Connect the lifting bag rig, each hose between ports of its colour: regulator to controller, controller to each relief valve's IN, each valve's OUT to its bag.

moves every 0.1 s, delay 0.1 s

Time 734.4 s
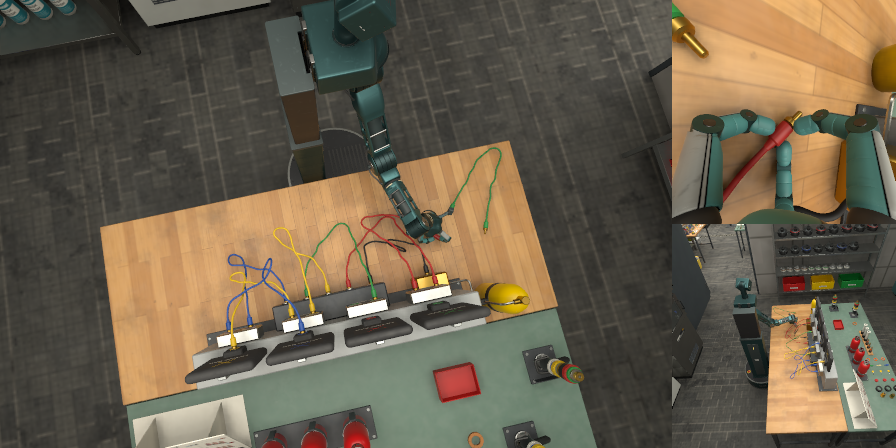C582 R600870287549580465482470406024t500480635i518510635m483510635e540821350

hold
Rt500504499m505497498
Rt500505498
R500499500i499499500m506497497
R500495500
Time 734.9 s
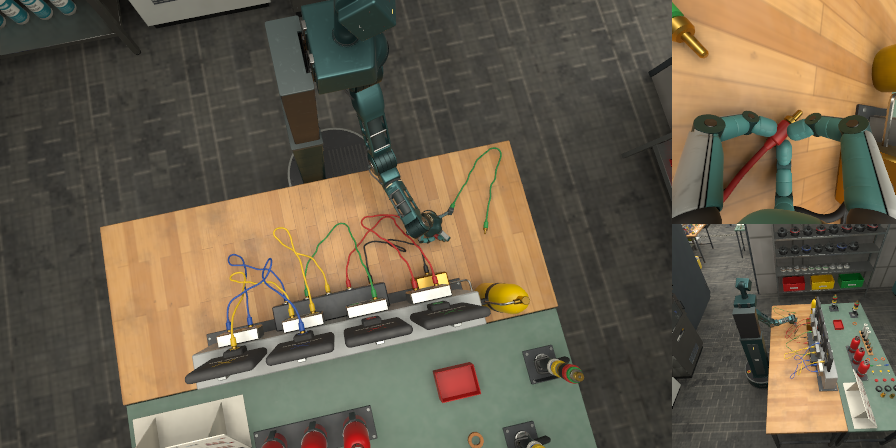C582 R600870287549580465482470406016t500482636i511507632m484509635e540821350

R501491500t500504498i501500502m505497497
R500489500t500503498i502501502m504497498
R500490500
R500492500m504497497
R500491500m504497497
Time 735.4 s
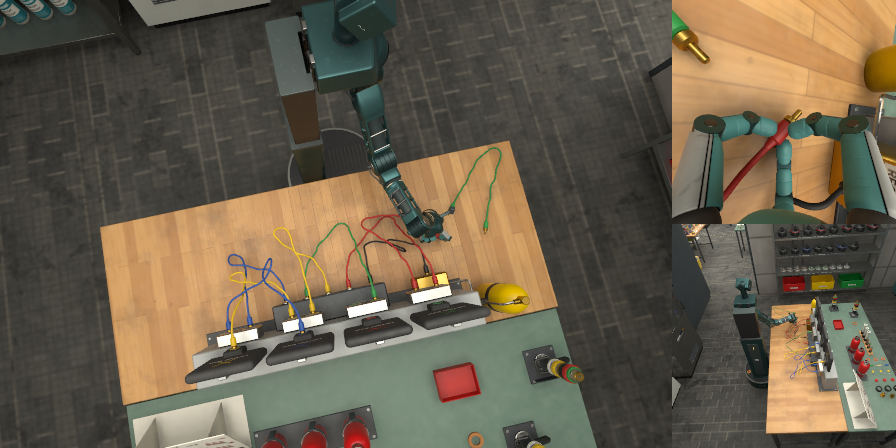C582 R600866287549580465482470406017t500482636i512507634m484509635e540821350

R500490500
R500493500
hold
hold
hold
R502491500501505501500t500505496i497499498m506495495
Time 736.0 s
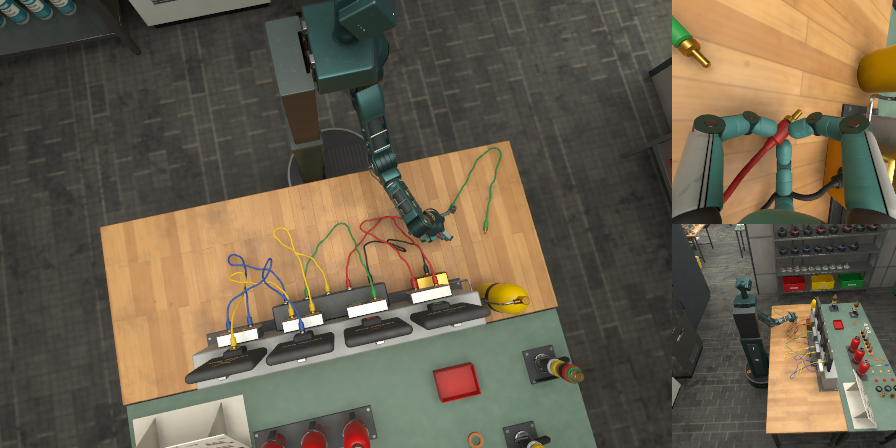C582 R600862287549580465482470406017t500482636i513507634m484509635e540821350

R504480501501511502500t500506496i496498498m508495494
R504465503500517501500t500508496i494496497m509494494
R503454504499520499500m510494494
R500446500495513493500i497498499
R497442494490505486500t500509494i497498499m511492491
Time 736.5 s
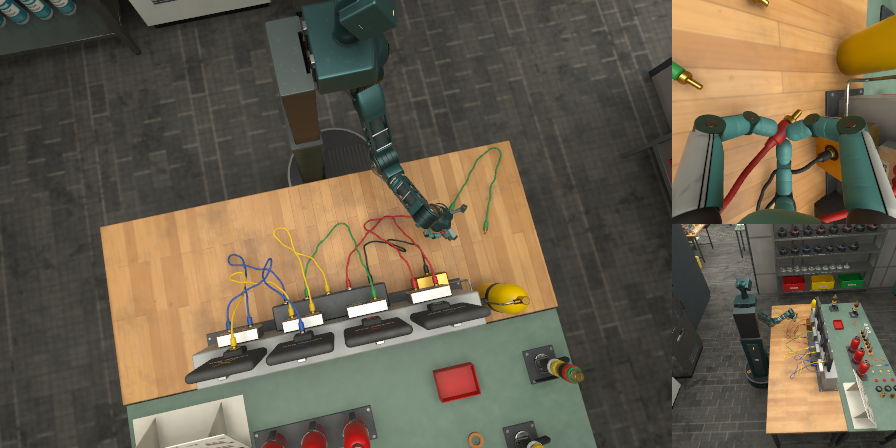C582 R601848288539580455461470413014t500483636i509505632m484509636e542822352

R489443489486499483500t500510493m513491489
R481445487485496483500t500511492i496498499m514491488
R471451483485497485500m514490488
R463459479486500489500m514490488
R457467475488503493500i497498499m514490487
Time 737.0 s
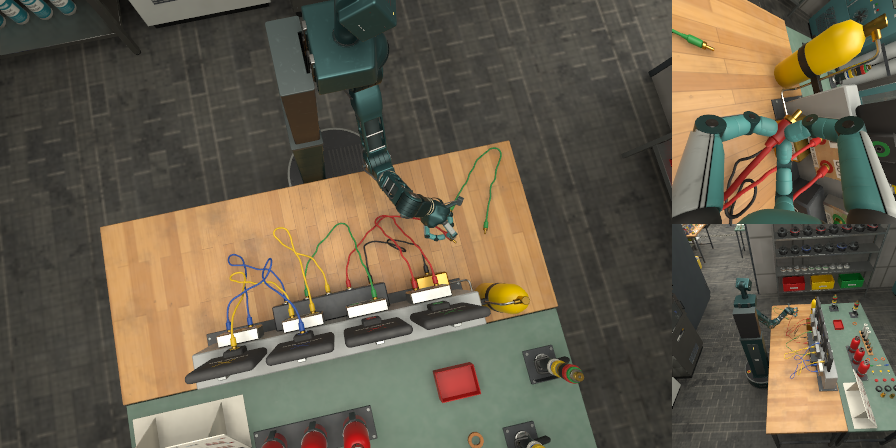C582 R594817281558554439451463421013t500483636i509505632m485509636e535823350

R454472473491506496500m514490487
R452475471494509498500t500511491i497499500m514490487
R451477471495511499500t500510493i499500502m512491489
R451479471496511500500t500508493i502501503m510491490
R451481469497512501500m510491490
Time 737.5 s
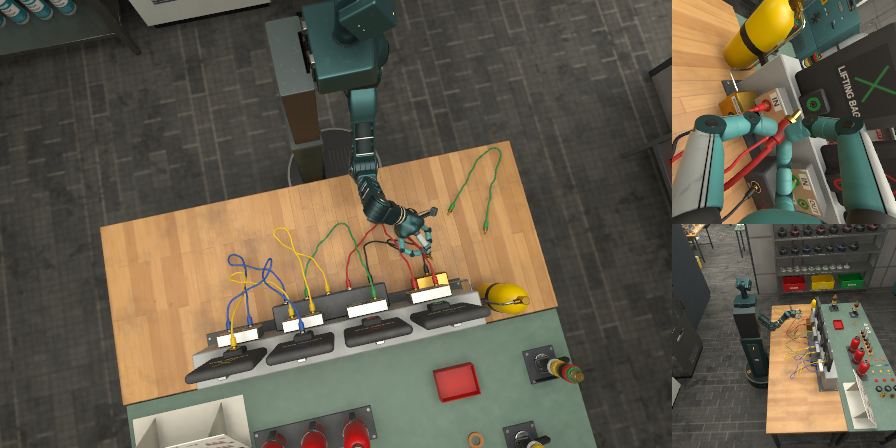C582 R569802266553539425439456434013t500483636i509505632m485509636e523820343

R452485466498512501500t500510493i500501502m511491489
R454491463500512501500t500510492i497499500m513490488
R457501460503512501500t500511492i495498498m514489487
R459511458505511501500t500510492i496499499m513490488
R462521458506511502500t500511491i496498498m514489487
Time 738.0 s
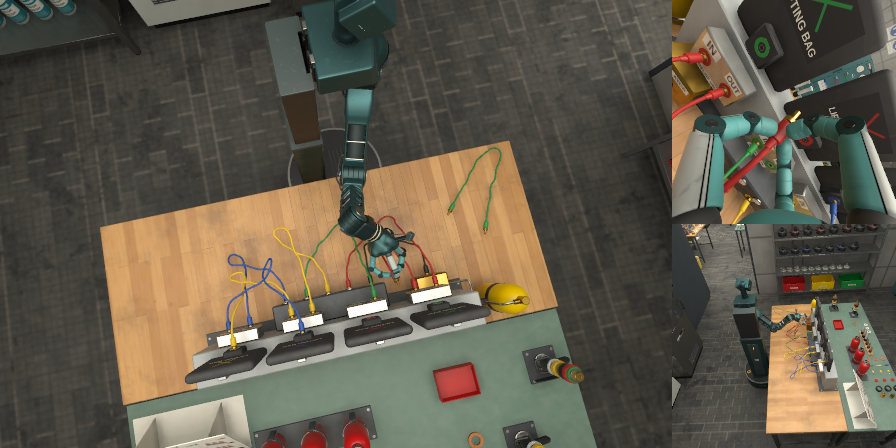C582 R543796246535538415427454449014t500483636i510506634m485509636e513811334

R465526461507511503500i497499500m514489487
R472525471507508503500i497499500m514489487
R480520481505506502500i497499500m514489487
R491511491i498499500m514489487
R498503498501501501500t500510493i500501502m512490489
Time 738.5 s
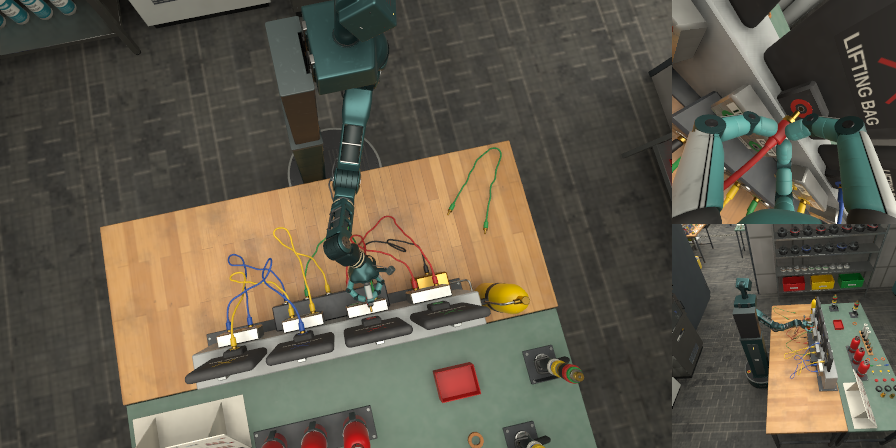C582 R525808228520549415421457456014t500483636i509505634m485509636e508802327

Rt500509493i502502502m511490490
Rt500508494m511490490
R500500500t500509493i502502502m511490489
Ri501501502m511490490
Ri500501501m511490489
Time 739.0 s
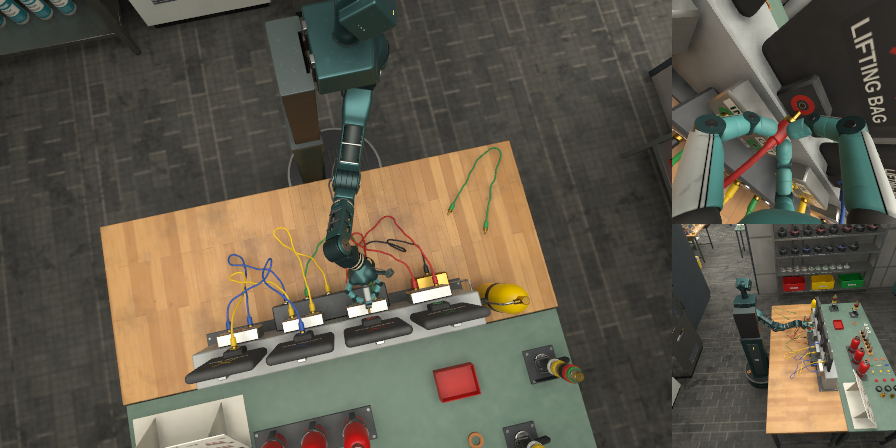C582 R524809227519550415421457457015t500483636i511506635m485509636e508802327

Rm511490490
Rm511490490
Rm511490490
Rm511490490
Rm511490490
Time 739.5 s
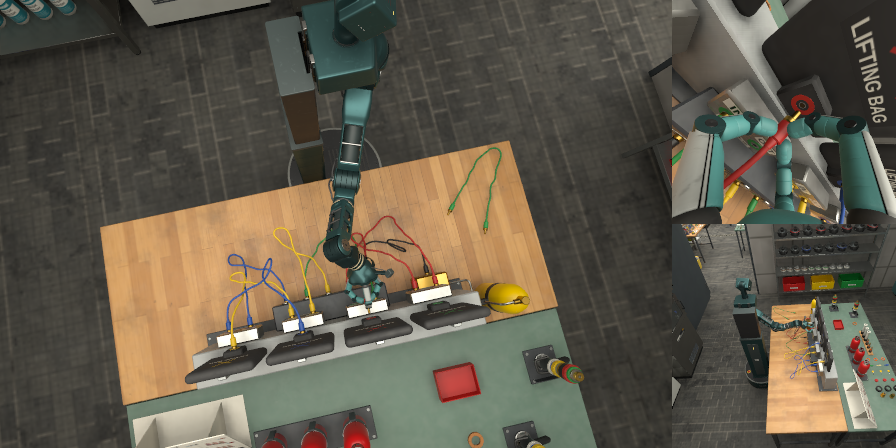C582 R524809227519550415421457457016t500483636i511507635m485509636e508802327

Rm511490490
Rt500509494m511490490
Rm511490490
Rm511490490
Rm511490490
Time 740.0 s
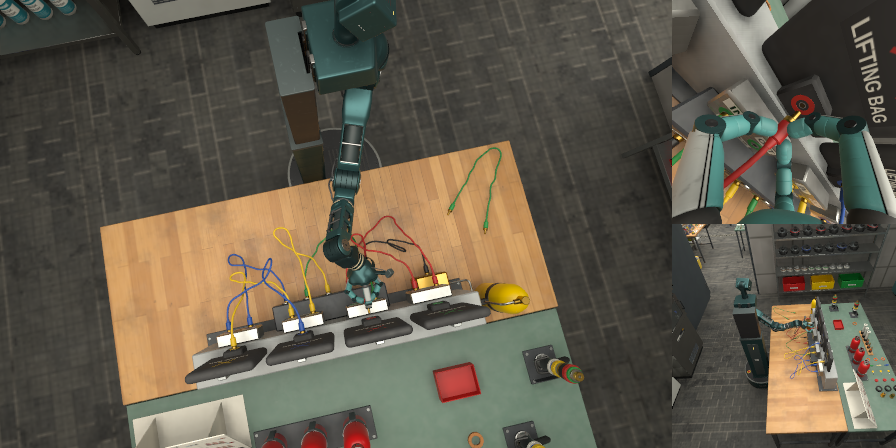C582 R524809227519550415421457457016t500483636i511507635m485509636e508802327

Rm511490490
Rm511490490
Rm511490490
R500500499m511490490
R501500496m511490490
R502499493m511490490
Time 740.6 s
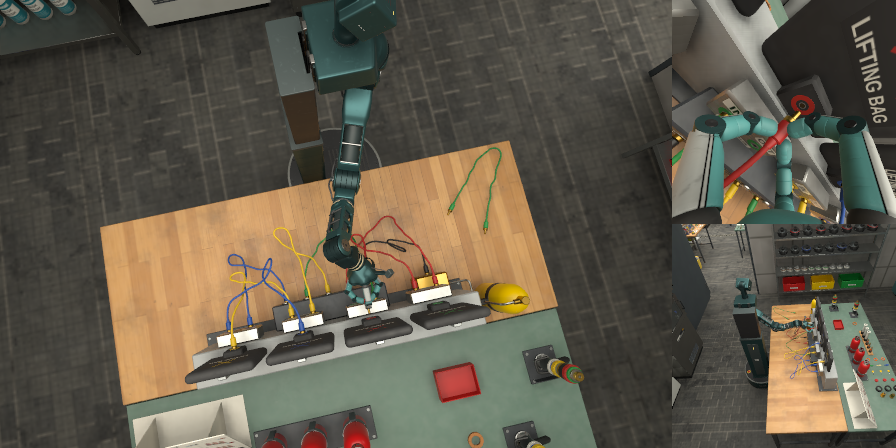C582 R524809227519550415421457457016t500483636i511507635m485509636e508802327

R502499493m511490490
R502500494m511490490
R501500495m511490490
R501499496i499501501m511490490
R500496497499499499500i499501501m511490490
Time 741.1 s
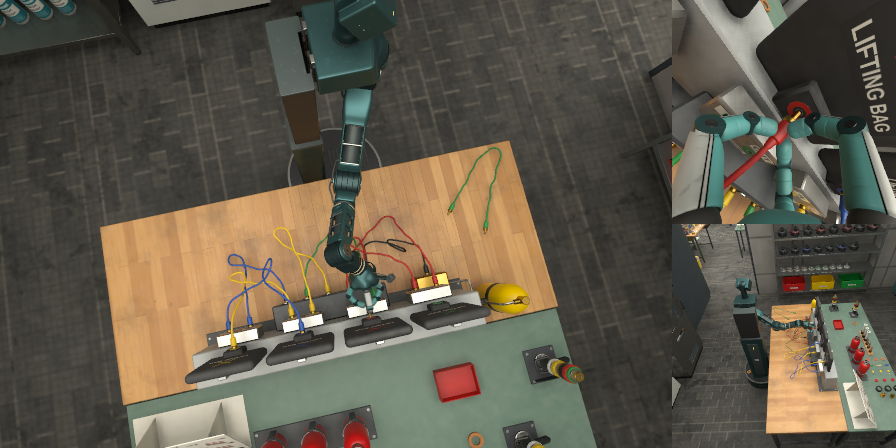C582 R525809223519550416421457457016t500483636i511507635m485509636e508799325

R500495498498498498500i499501501m511490490
R500493499497499498500i499501500m511490490
R500492499495500499500t500509493i497500498m512489488
R500495498494500499500t500510494i492495492m513490489
R500498498494500499500t500511493i491495491m514490488
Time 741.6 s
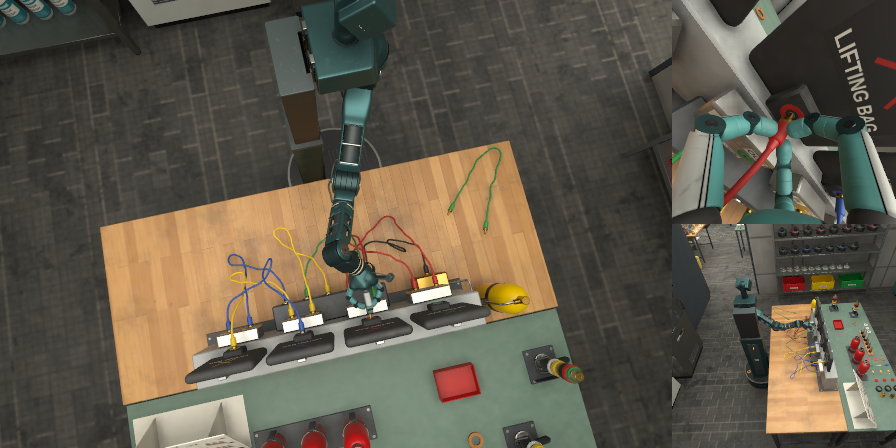C582 R525806223521545413420456458014t500483635i510506635m485509635e508799325

R500498498495500499500i496498496m513489489
Ri498499500m513489489
Ri499500501m513489488
Rt500511492m513489487
R501499499m513489487
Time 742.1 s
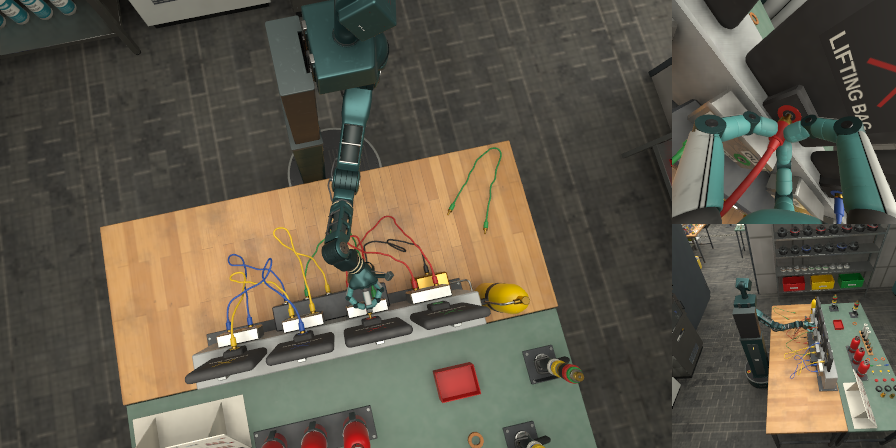C582 R525806223522541411420455460012t500483636i508504632m485509635e508801326

Rm513489487
Ri499500501m513489488
Rm513489488
Rm513489488
Rm513489487
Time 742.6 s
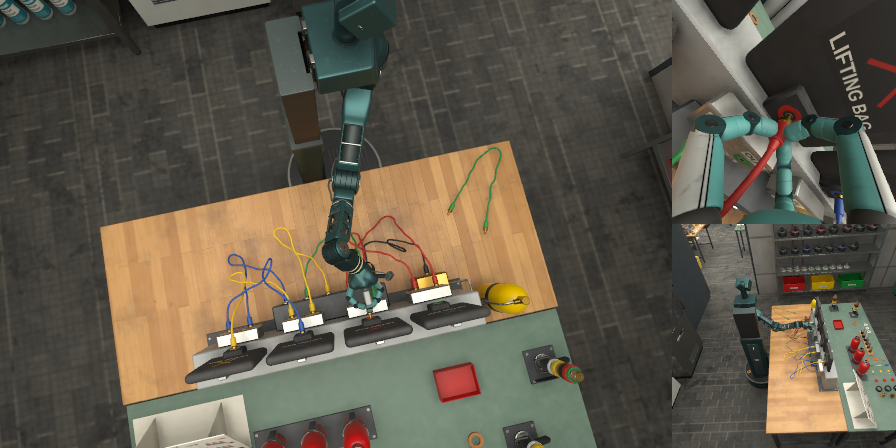C582 R525806223521541411420455460013t500483636i508505633m485509635e508801327

Rm513489487
Rt500513490i497498499m517487484
R499500499t499518486i490495493m522484477
R499502499t499519485i489494492m523484475
Rm523484475
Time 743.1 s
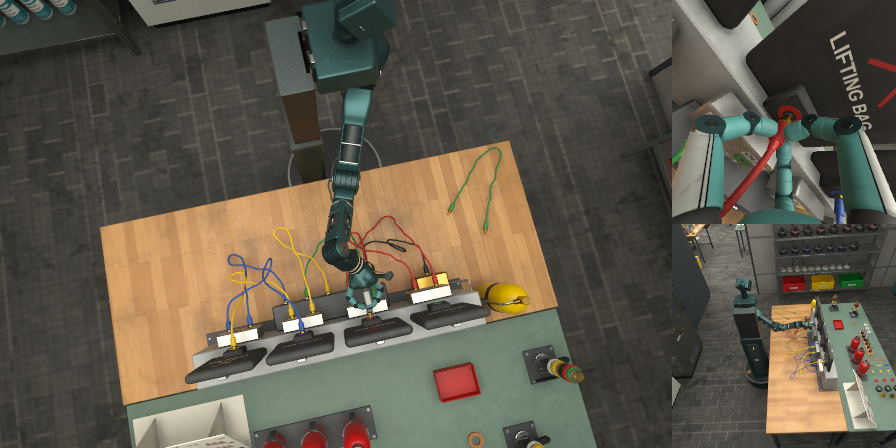C582 R525806223522540411420455460013t500483636i508505633m485509635e508801327

R499501497i490495493m523484476
R500500495t499518485i491495494m521484477
R500500493i492496496m521485478
R501500493i493496497m521485477
R502500493m522484477
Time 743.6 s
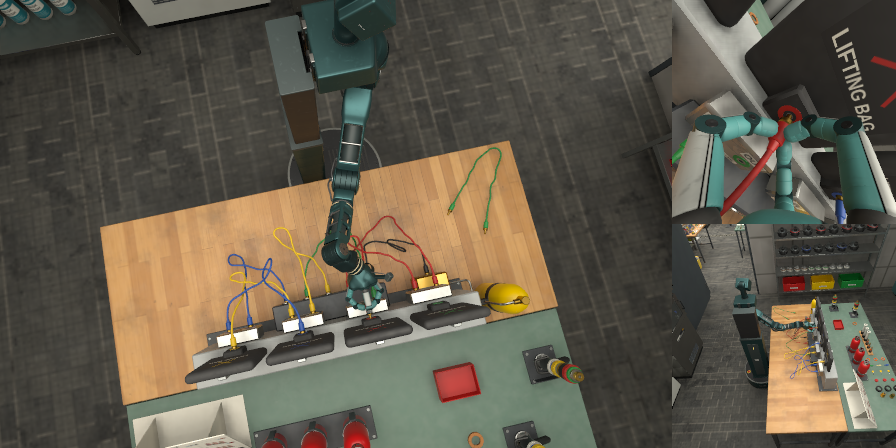C582 R525807222522540411420455460012t500483636i508505632m485509635e508801326

R501501495t499517486i493497498m521485479
Ri494497498m520485479
Ri494497499m520485480
Ri494497499m520485479
Ri494498499m520485479
Ri495498500m520485479
Rt500513490i496498500m516488485
R500501498t500505497i498499500m506495496
R500500500t500499500i500500501m500500501
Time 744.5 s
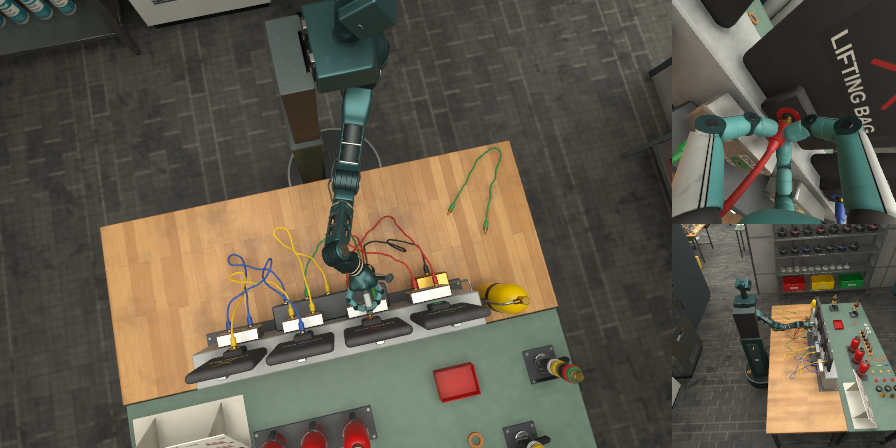C582 R526806221522540411420455460012t500483636i508505632m485509635e508800325

R500500501t500498500i501501500m499501500
Rt500498500i502501500m498501500
R499501505498500499500t500498500i503502500m498501500
R499500509495501499500t500494500i507504501m495503500
R499500511494501500500t500495500i509505502m495503500
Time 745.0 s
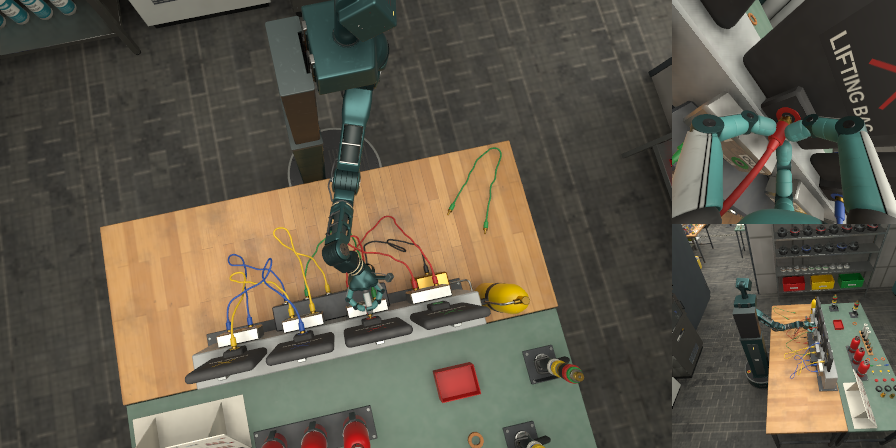C582 R525806222522539411420455461017t500481636i509505632m483510635e508802327

R499500510495501500500i509505503
R499500506497501499500m499500501
Ri504502502
hold
Ri501501501
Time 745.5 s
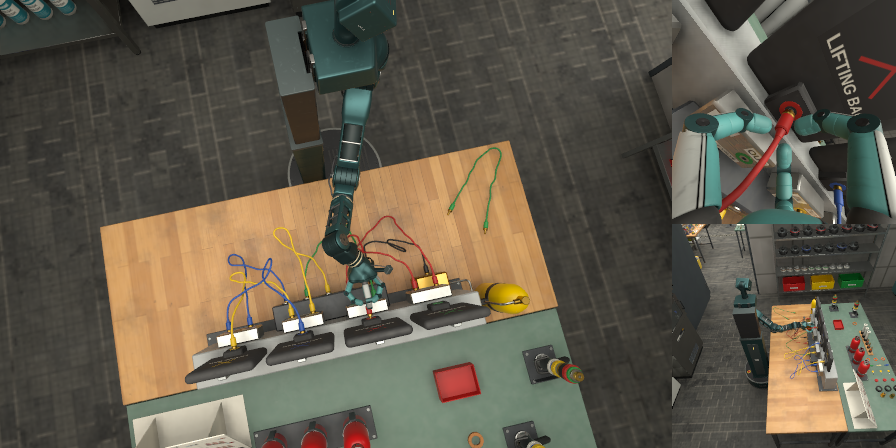C582 R525806226520532408419453466031t500476636i520511635m479512636e508808332

hold
Rt500502500i500500501m501500500
Rt500505500i496498500m504498500
Ri496498500
Rt500504500i496498500m504498500
Rt500503500i496498500m504498500
Rt500503500i496498500m504498500
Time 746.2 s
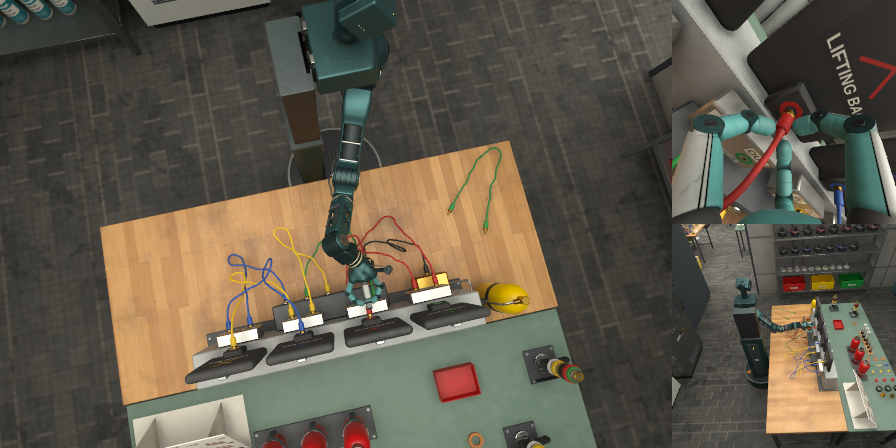C582 R525806226521532408419453465022t500481636i517510636m483510636e508808332

Rt500503500i496498500m504498500
Rt500504500i496498500m504497500
Rt500504500i496498500m504497500
Rt500504500i496498500m504497500
Rt500501500i496498500m500500499
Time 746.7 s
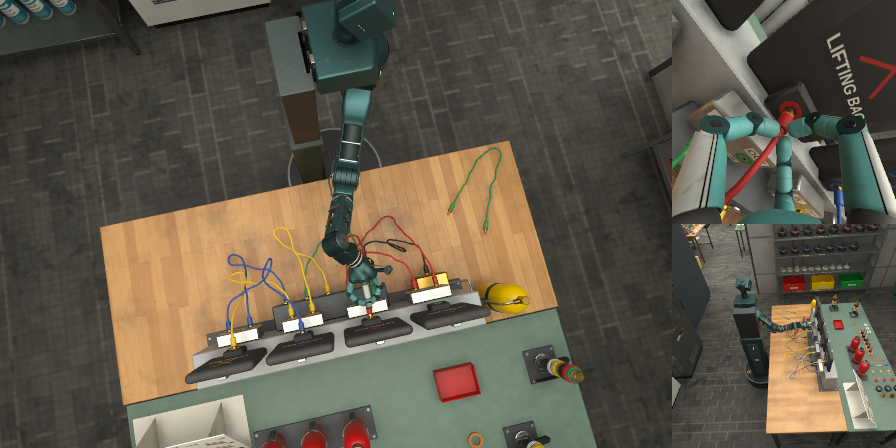C582 R525806226521532408419453465011t500486636i511506636m488507637e508808332

Rt500499500i496498500m500500499
Ri496497500
Ri496497500
Rt500507496i493496494m508495494
Rt500516488i482490481m520488482
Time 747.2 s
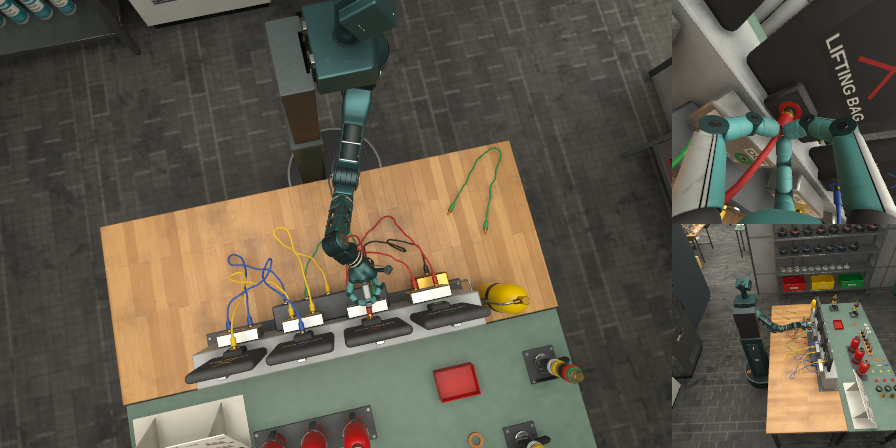C582 R525806226521532408419453466008t500485637i506504637m488507637e508808332

Rt500524479i474485466m528484468
Rt500521482i482490479m526485472
Rt500521483i486492486m525485475
R500499498t500522483i486492486m527485474
R501499495
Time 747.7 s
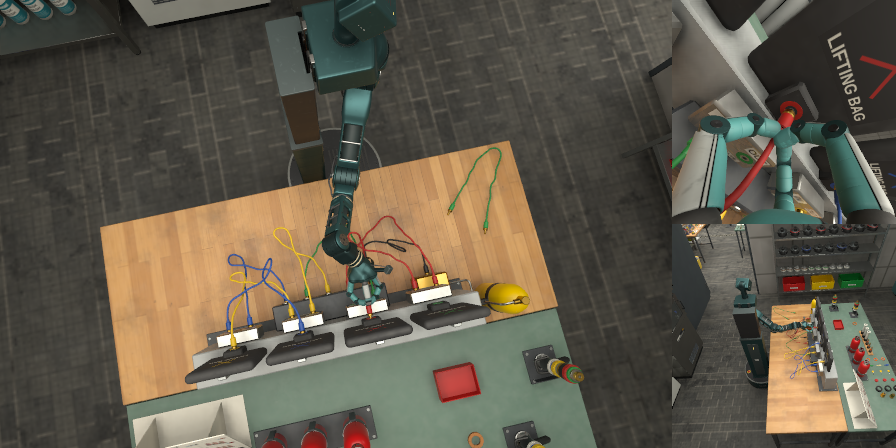C582 R525806226521533408419453465003t500487637i497498629m488507636e508808332

R502500491t500524479i483490481m529483469
R503500488t500527475i481489476m532482463
R503501484t500528473i480488473m533481460
R504502482i480489475
R504502483
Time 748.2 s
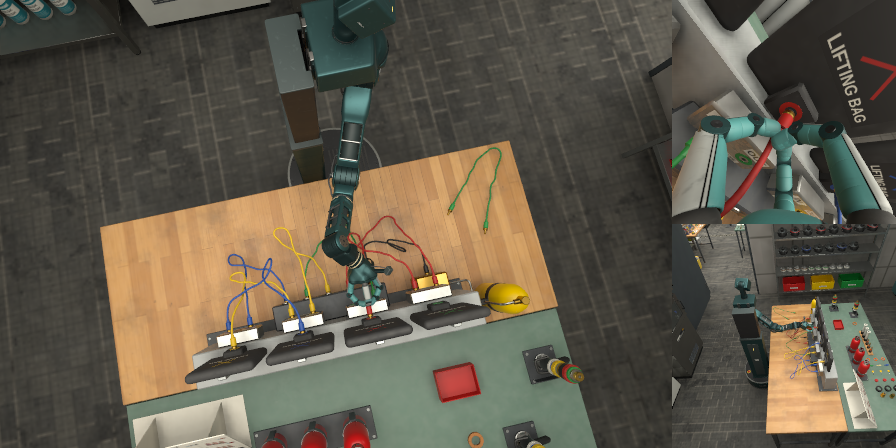C582 R525806225521533408419454465005t500487637i495497627m488507637e508806330

R504502483i482490478
hold
hold
hold
hold
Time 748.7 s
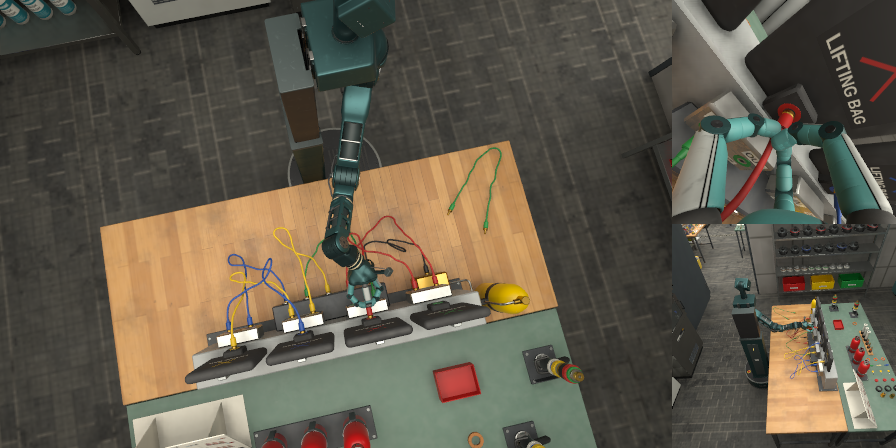C582 R525806224521534408419454465005t500487637i495497627m488507637e508805329

hold
hold
hold
R502501493499500500500
R501500499500500500500
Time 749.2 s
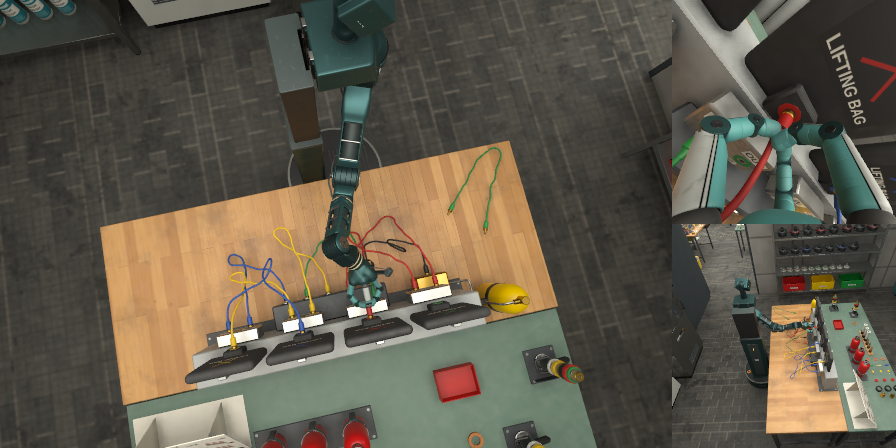C582 R525806224521534408419454465005t500487637i495497628m488507637e508805329

R500500500t500529472i481489476m534480458
R500500501
hold
Rt500529471m534480457
Rt500527475i483490479m532482463
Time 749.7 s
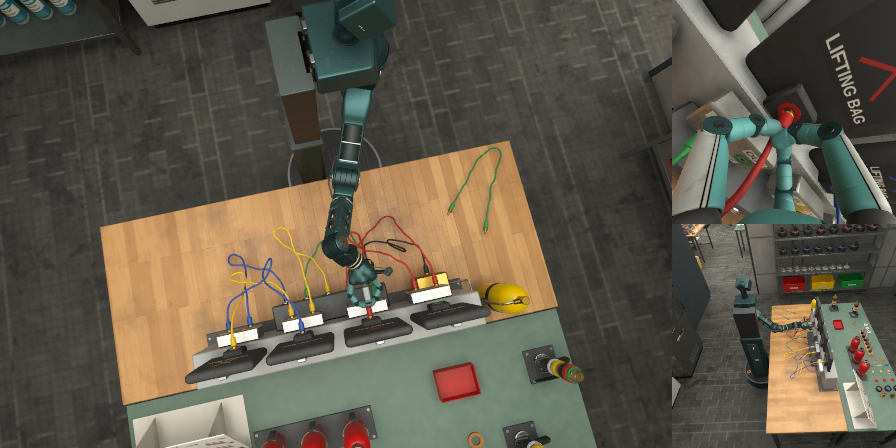C582 R525806225521534408419454464005t500488639i495497630m488507639e508806330

Rt500525479i486492484m529483469
Rt500527475i484491479m532482464
Rt500529471i481489474m534481458
R501501498t500530471i480489472m534480456
Rt500522480i489494484m527484469
Rt500504491i510505500m508496488
Rt500489496i525515505m491505496
Rt500486497i527516506m488507497
